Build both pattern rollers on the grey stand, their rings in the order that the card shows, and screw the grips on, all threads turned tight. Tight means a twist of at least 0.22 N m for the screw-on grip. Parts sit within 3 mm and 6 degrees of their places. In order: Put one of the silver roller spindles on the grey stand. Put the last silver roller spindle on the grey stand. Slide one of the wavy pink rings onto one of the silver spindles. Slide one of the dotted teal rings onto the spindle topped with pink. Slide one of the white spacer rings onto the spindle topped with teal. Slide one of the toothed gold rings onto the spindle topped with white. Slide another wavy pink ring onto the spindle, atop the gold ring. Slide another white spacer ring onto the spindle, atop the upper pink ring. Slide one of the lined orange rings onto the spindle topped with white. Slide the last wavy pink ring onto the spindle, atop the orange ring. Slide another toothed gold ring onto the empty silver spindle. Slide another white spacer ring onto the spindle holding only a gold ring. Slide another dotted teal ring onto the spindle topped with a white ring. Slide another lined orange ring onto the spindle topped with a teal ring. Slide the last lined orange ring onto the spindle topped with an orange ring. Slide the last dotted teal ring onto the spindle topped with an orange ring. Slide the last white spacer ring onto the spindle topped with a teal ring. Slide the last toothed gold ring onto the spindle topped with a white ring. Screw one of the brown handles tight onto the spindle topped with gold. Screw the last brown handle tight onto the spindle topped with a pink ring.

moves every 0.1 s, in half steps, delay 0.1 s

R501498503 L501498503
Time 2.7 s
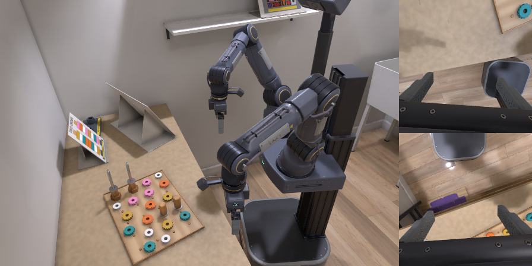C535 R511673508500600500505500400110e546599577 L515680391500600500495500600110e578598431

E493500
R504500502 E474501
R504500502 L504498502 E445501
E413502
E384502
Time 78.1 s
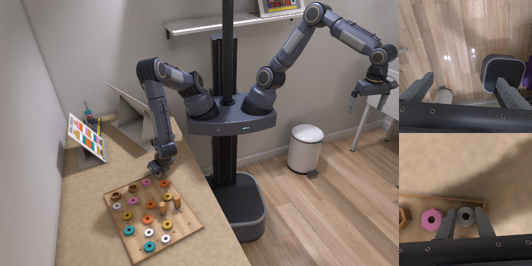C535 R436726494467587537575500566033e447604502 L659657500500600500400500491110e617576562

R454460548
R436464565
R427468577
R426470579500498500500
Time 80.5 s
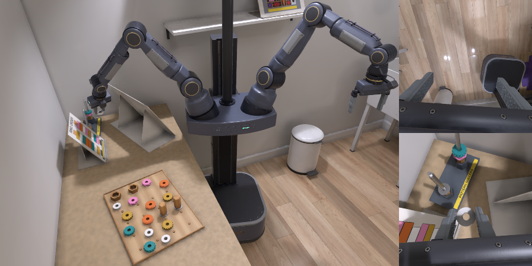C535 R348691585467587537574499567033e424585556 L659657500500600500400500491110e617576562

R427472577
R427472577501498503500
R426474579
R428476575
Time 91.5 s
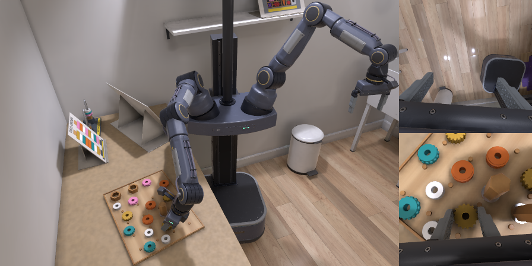C535 R454730424453587516532499595042e466644483 L659657500500600500400500491110e617576562

hold
hold
hold
R499484502
R498468504e493484501
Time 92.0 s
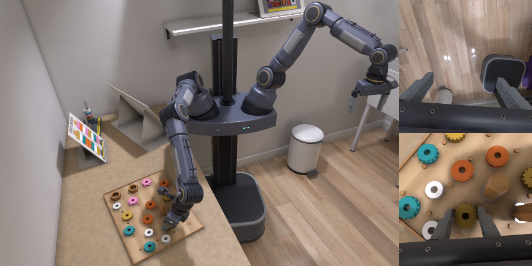C535 R454730424453587516532500595042e466643483 L659657500500600500400500491110e617576562

R495438504e486462506
R493418510e484444509
R480410530500502500500e465422522
R464420555500504500500
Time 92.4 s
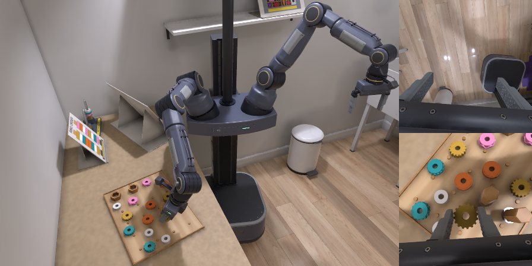C535 R453716425453587516532500595042e463634484 L659657500500600500400500491110e617576562

R446440576500506500500
R438462587502508501500
R434478594502508501500
R434484594501508498500
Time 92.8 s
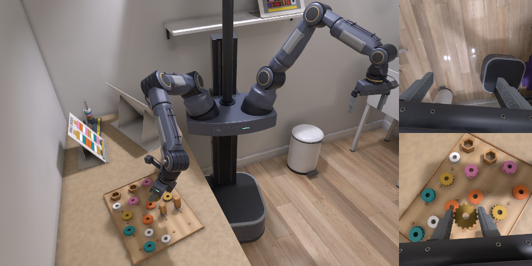C535 R442705440453587517536501593042e451616494 L659657500500600500400500491110e617576562

R430484597501508498500
R434486594502508501500e453454559
R432486597502508501500
R433486596500508500500
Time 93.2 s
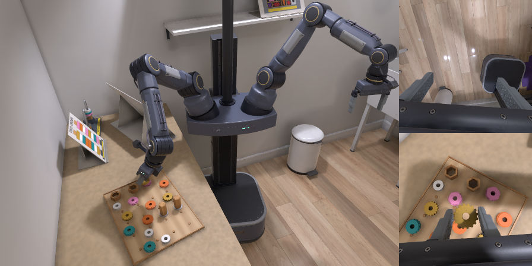C535 R428702460454587520541500591042e440604506 L659657500500600500400500491110e617576562

R434486594500508500500
R434486594500506500500
R433484596501506498500
R437484593501506498500
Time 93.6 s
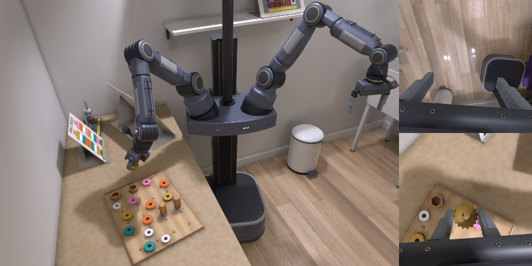C535 R414699480455587522545500589042e434594520 L659657500500600500400500491110e617576562

R437486593500508500500
R433486596502508501500
R433486596502508501500
R433486596500506500500
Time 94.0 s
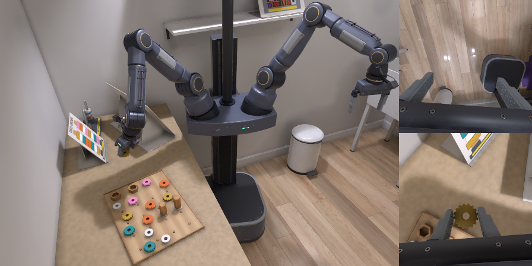C535 R400696499457587525550500587042e432587534 L659657500500600500400500491110e617576562

R434484594500506500500
R434484594500506500500
R437486593500508500500
R434486594500508500500
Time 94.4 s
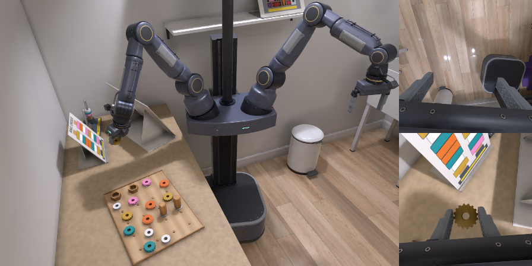C535 R387694519458587527553500585042e433581545 L659657500500600500400500491110e617576562

R434486594500506500500
R435486592499506502500
R434484594499508502500
R435484592500508500500
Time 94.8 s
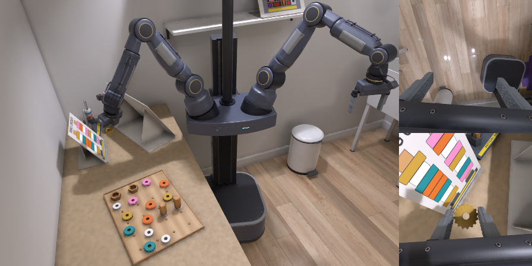C535 R373691538459587529558500582042e434579552 L659657500500600500400500491110e617576562

R436486595500506500500e490502524
R435486597502506501500e485506524
R436486595502506501500
R434486594500506500500
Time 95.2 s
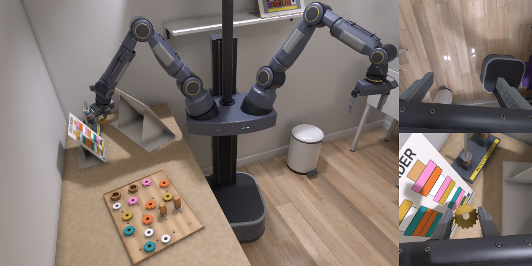C535 R359688558461587531562499579042e432579557 L659657500500600500400500491110e617576562

R435486592499506502500
R437486593499508502500
R434484594500508500500
R435486592500506500500
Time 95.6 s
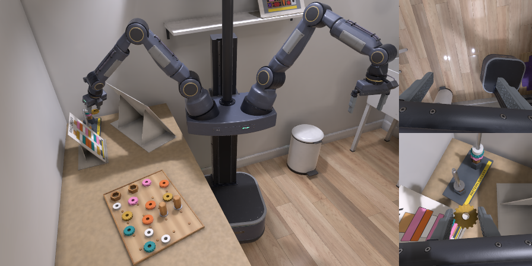C535 R345685577463587533566500575042e427583561 L659657500500600500400500491110e617576562

R434486594502506501500
R436486595501506503500
R438486591499506502500
R437486593500506500500
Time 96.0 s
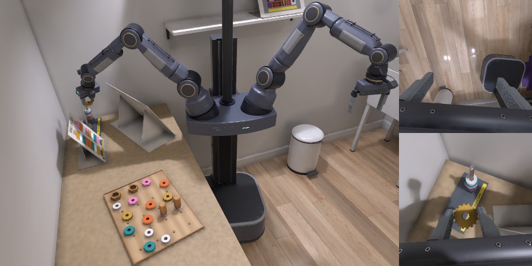C535 R331683597464587535569500572042e419589567 L659657500500600500400500491110e617576562

R439492588500506500500
R447500578499506502500
R462508559501506503500
R479512532
